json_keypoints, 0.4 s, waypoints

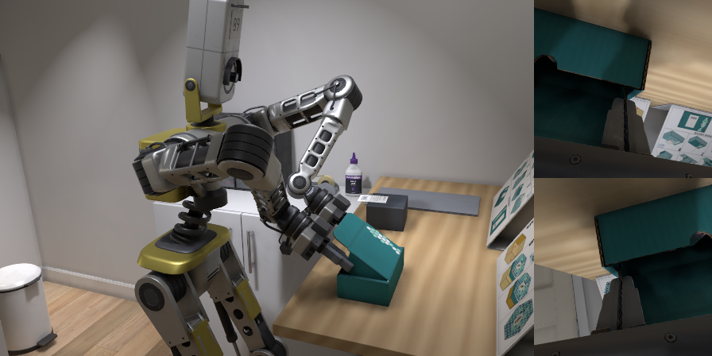R 442 -95 942, 83 2 -55, -1 100 1, 2. L 438 68 942, 83 2 -56, -3 100 -1, 2. Base. Camera 715 -1044 1450, -42 86 -29, 90 43 -4
{"right": {"points": [342.3, -97.1, 1008.8, 442.3, -105.5, 942.1, 442.0, -83.7, 942.4]}, "left": {"points": [338.2, 66.4, 1008.9, 437.3, 79.4, 941.6, 438.0, 57.6, 941.9]}, "base": [0.0, 0.0, 0.000]}

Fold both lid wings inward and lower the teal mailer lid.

{"right": {"points": [339.0, -97.7, 1010.6, 439.1, -113.6, 943.8, 438.5, -76.8, 944.3]}, "left": {"points": [338.3, 66.1, 1008.8, 437.7, 78.4, 942.0, 438.4, 58.5, 942.2]}, "base": [0.1, -0.1, 0.000]}
